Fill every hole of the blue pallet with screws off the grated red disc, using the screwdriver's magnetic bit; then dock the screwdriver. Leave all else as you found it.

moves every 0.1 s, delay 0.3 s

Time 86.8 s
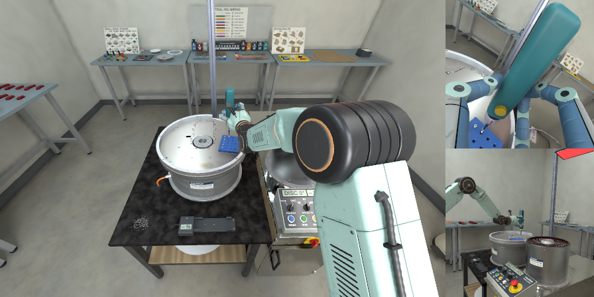C543 R511602419479512597598500521023t500467646i508511641m492511642e540540294 E499543

R501505499
R502501499
R504500498
R506500497
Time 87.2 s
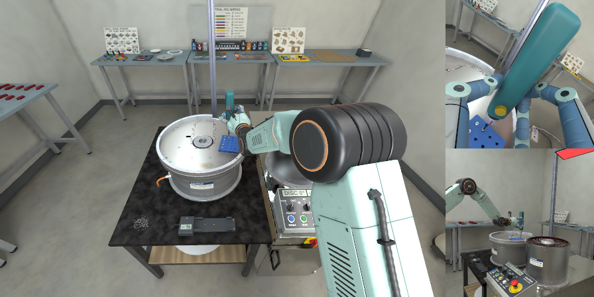C543 R511605419479512597598500521023t500467646i508511641m492511642e539541295 E499543

R508500496
R509499496
R509495495
R510486495
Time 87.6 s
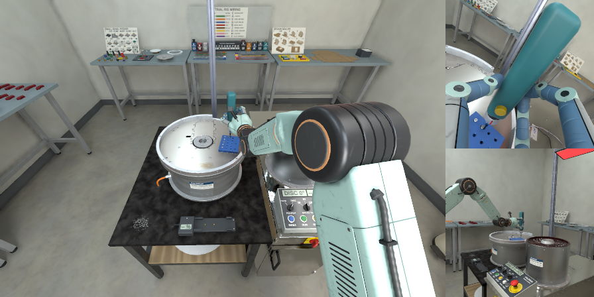C543 R514605418479512597598500521023t500467646i507511641m492511642e541541294 E499543

R512475495500501500500
R519467493500503500500
R526462489500505500500
R534466486500506500500
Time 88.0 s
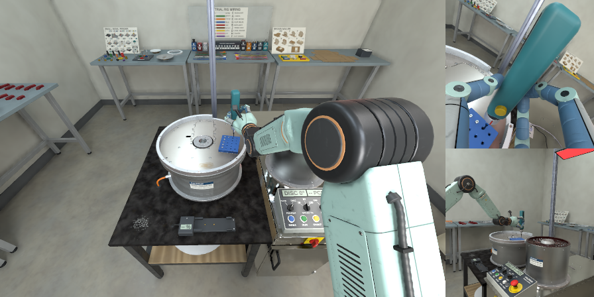C543 R518600416480512597598500520023t500467646i507511641m492511642e543536291 E499543

R541474483500507500500
R545480482500507500500
R547484481500508500500
R547487481500508500500
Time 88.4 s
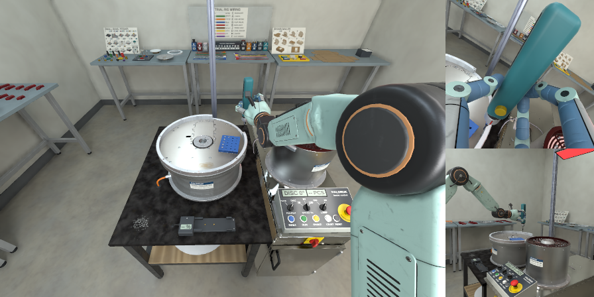C543 R533586410488512599599500512023t500467646i507511641m492511642e548527279 E499543

R548488481500509500500
R549490481500510500500
R549493480500510500500
R548495480500509500500
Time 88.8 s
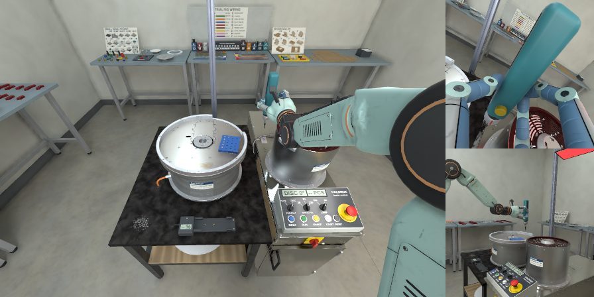C543 R553580401499512599600500501023t500467646i507511641m492511642e552521270 E499543

R548497481500510500500
R549498480500510500500
R549499480500510500500
R549500481500510500500
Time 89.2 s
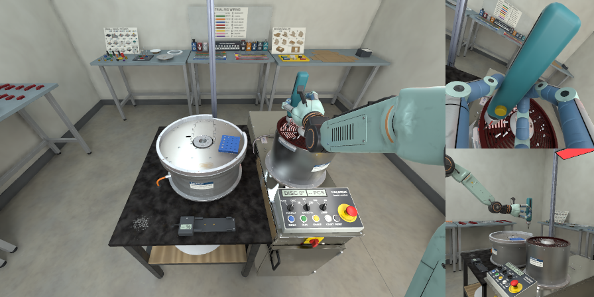C543 R575578392513512598599500487023t500467646i508511641m492511642e555518263 E499543

R547502481500510500500
R539511484500509500500
R530520488500507500500
R517522494500504500500
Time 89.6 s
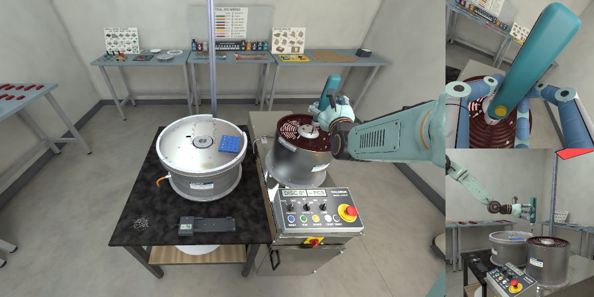C543 R596578383527512596596500473023t500467646i508511641m492511642e557517260 E499543

R505517498
R500509499
R500502500500501500500
R500500500
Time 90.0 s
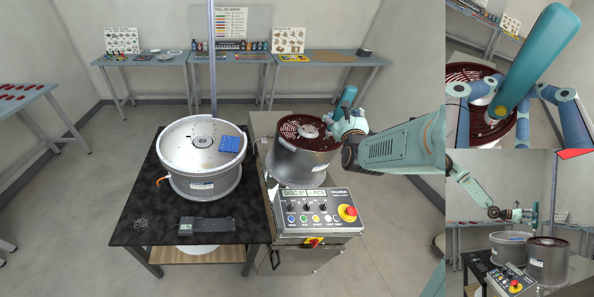C543 R605586380533512594594500467023t500467646i508511641m492511642e560519264 E499543

hold
hold
R500505500
R500511500
